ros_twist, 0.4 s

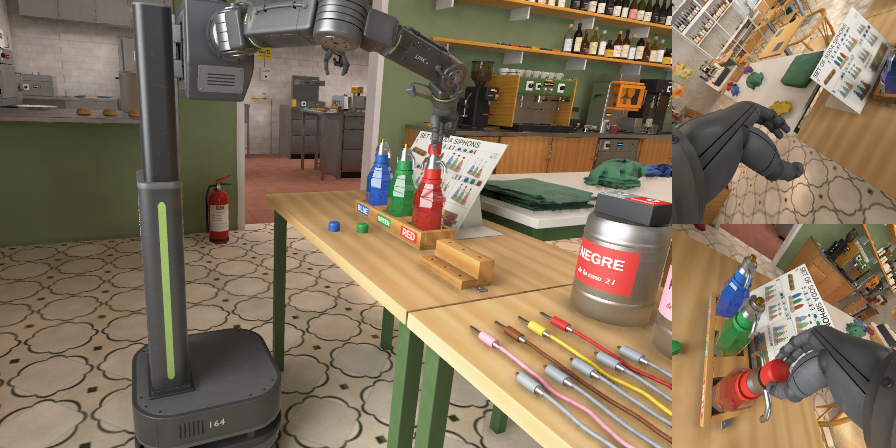R 545 -373 1011, 0 -1 -100, 65 76 -1, 27, tips 13 17 104, 20 57 105, 5 56 105, -9 36 47, -18 35 43. L 543 299 1204, 0 -1 -100, -90 44 0, 44, tips 13 -11 104, 20 -68 106, 6 -67 105, -9 -34 56, -18 -33 50. Base. Camera -160 -1330 1123, 40 88 -28, 92 -40 5

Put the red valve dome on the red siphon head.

right_twist: {linear: {x: 0.001, y: -0.001, z: -0.011}, angular: {x: 0.00, y: 0.00, z: 0.00}}
right_gripper: {position: 0.012}
right_thumb: {thumb_x: -0.004, thumb_y: -0.002, thumb_z: 0.002}
right_index: {index_x: 0.000, index_y: 0.000, index_z: 0.000}
right_middle: {middle_x: 0.000, middle_y: 0.000, middle_z: 0.000}
right_ring: {ring_x: 0.000, ring_y: 0.000, ring_z: 0.000}
right_little: {little_x: 0.000, little_y: 0.000, little_z: 0.000}
left_twist: {linear: {x: 0.000, y: 0.000, z: 0.000}, angular: {x: 0.00, y: 0.00, z: 0.00}}
left_gripper: {position: 0.044}
left_thumb: {thumb_x: 0.000, thumb_y: 0.000, thumb_z: 0.000}
left_index: {index_x: 0.000, index_y: 0.000, index_z: 0.000}
left_middle: {middle_x: 0.000, middle_y: 0.000, middle_z: 0.000}
left_ring: {ring_x: 0.000, ring_y: 0.000, ring_z: 0.000}
left_little: {little_x: 0.000, little_y: 0.000, little_z: 0.000}
cmd_vel: {linear: {x: 0.000, y: 0.000}, angular: {z: 0.000}}
